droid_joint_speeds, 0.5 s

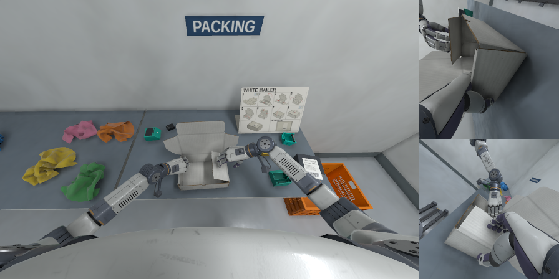R joints 20 34 -37 93 85 -65 -70, 447 -92 910, 2 26 -97, -2 97 26, 67, tips 15 5 124, 21 86 125, 4 88 125, -12 90 121, -27 91 109. L joints 5 37 -38 97 43 -29 -71, 486 164 830, 63 10 -77, -10 99 5, 4, tips 14 -45 123, 20 -64 124, 4 -64 125, -13 -64 122, -27 -65 109. Torso joints 853. Base. Head 0 53. Camera 123 -1 1557, 60 0 -80, 0 -100 0

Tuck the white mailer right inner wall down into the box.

[0.05, -0.06, -0.19, 0.08, -0.48, 0.06, 0.29, 0.27, 0.000, 0.000, 0.000, 0.001, 0.002, 0.000, 0.000, 0.000, 0.000, 0.000, 0.000, 0.000, 0.000, 0.000, 0.000, 0.00, 0.00, 0.00, 0.00, 0.00, 0.00, 0.00, 1.00, 0.000, 0.000, 0.000, 0.000, 0.000, 0.000, 0.000, 0.000, 0.000, 0.000, 0.000, 0.000, 0.000, 0.000, 0.000, 0.000, 0.000, 0.000, 0.000, 0.00, 0.00]
